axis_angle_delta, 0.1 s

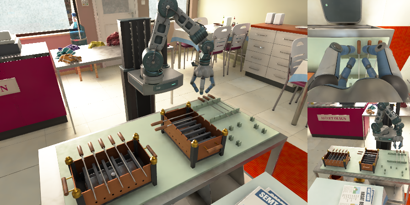R 333 193 97, 0 0 -100, 71 71 0, 35, tips 0 -27 157, 27 0 158, 0 27 157, -27 0 157. Base. Camera 1156 -561 623, -78 40 -49, 48 88 -3

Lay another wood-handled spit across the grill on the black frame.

position: 0.0 0.0 -1.6; gripper: 3.5; thumb: 0.0 0.0 0.1; index: 0.0 0.0 0.0; middle: 0.0 0.0 0.0; ring: 0.0 0.0 0.0
base: 0.0 0.0 0.0
